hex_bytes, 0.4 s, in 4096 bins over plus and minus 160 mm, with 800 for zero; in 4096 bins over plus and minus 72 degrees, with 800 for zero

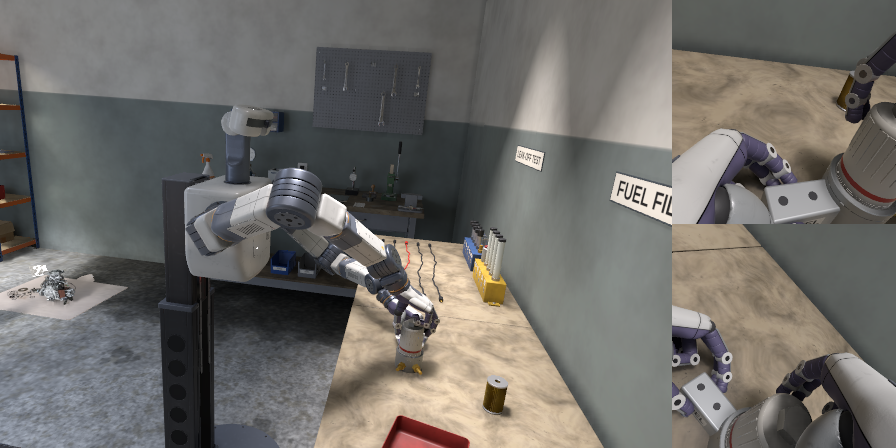R 239 545 1021, -1 100 0, 99 1 15, 63, tips 15 8 124, 24 85 125, 6 86 126, -10 40 66, -22 39 60. L 251 629 1099, -11 64 -76, -99 0 15, 28, tips 14 -26 124, 24 -68 125, 6 -69 125, -10 -43 56, -22 -42 51. Base. Camera 1531, 2 26 97, 100 -7 0

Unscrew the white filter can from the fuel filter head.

7F380D7F77FB807CE5593800800800800800800800800800800800800800800800800800800800800800DD7800800800800800800800800800800800800800800800800800800
